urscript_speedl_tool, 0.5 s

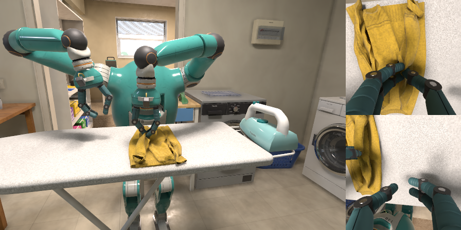R -250 180 647, 23 97 4, -96 23 -16, 20, tips 0 -19 145, 12 18 146, -12 18 146. L -83 233 600, -1 100 0, -100 -1 -8, 0, tips 0 5 146, 12 -6 147, -12 -4 147. Camera 1165, 1 28 96, 100 -2 0

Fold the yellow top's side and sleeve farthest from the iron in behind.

speedl(in_tool([0.000, 0.000, 0.000, 0.00, 0.00, 0.00]), a=5) # right
rq_move(214) # right
set_thumb([0.000, 0.000, 0.000]) # right
set_index([0.000, 0.000, 0.000]) # right
set_middle([0.000, 0.000, 0.000]) # right
speedl(in_tool([-0.002, 0.005, -0.011, 0.03, -0.01, -0.02]), a=5) # left
rq_move(255) # left
set_thumb([0.000, 0.000, 0.000]) # left
set_index([0.000, 0.000, 0.000]) # left
set_middle([0.000, 0.000, 0.000]) # left
